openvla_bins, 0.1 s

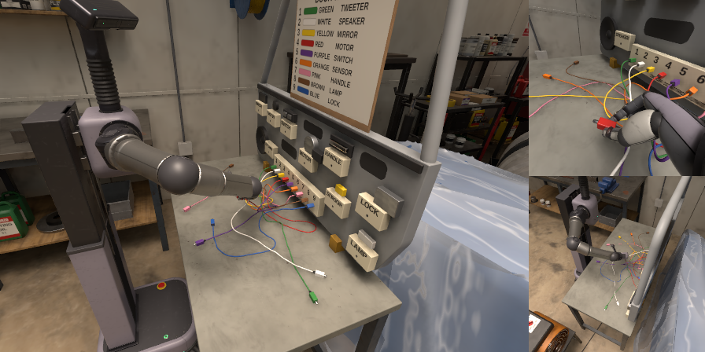R -88 81 1058, -55 50 68, 60 -34 73, 3, tips 12 29 105, 13 50 107, 5 38 53, -9 36 47. Base. Camera 673, 3 -88 -48

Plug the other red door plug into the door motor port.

131 130 124 127 139 135 0 128 128 128 128 128 128 128 128 128 128 128 128 128 128 128
